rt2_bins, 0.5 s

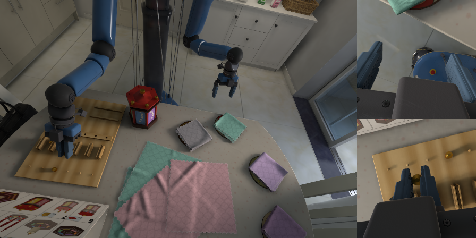R 663 -394 133, 48 -15 -87, -31 -95 0, 15. L 365 340 106, 26 0 -97, 0 -100 0, 94. Base. Camera 965 -120 768, -55 22 -81, 16 98 15

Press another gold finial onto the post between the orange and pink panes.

0 74 193 175 128 127 142 255 128 128 128 128 128 128 0 128 128 128
